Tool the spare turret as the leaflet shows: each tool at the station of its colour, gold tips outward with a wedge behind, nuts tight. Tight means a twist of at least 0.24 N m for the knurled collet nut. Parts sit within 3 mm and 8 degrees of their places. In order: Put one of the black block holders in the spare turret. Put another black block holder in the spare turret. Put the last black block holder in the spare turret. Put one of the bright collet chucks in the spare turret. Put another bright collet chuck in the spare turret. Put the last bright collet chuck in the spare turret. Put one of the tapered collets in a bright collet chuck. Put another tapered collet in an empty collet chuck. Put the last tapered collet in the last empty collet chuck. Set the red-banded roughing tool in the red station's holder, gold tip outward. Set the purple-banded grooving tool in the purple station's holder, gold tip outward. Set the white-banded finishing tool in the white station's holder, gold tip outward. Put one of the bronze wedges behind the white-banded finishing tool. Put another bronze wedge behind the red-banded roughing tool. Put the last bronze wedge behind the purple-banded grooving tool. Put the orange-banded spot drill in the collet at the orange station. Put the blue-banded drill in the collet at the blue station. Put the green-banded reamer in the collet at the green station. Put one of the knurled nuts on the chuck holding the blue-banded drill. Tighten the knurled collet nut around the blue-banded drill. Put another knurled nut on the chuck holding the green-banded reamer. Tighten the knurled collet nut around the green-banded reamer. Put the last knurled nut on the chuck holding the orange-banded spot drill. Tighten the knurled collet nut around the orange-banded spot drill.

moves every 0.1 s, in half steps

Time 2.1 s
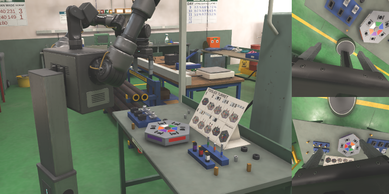C515 R496574626500600500434500575110e508476566 L462581724500600500566500425110e400502719

hold
B501500501
B508500508
B521500520
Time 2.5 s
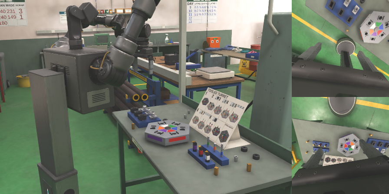C515 R497574627500600501433500574110e509476567 L461580725500600500567500426110e400502720

L502502505 B536501534
B548502545
B557503553
R503502514 L503506512 B562503557
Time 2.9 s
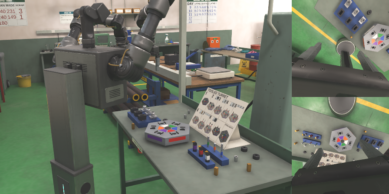C515 R506574654500600500423500564110e524476592 L457581746500600500577500436110e397502731

B564503558
B560503555
B553503550
R498498495 B542502539
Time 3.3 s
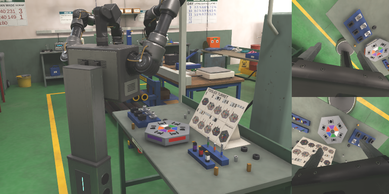C515 R510574684500600500415500553110e538476629 L449581768500600500585500447110e391502745

B529501526
B515500512
L501494487 B504500500
R498496484 B499500486
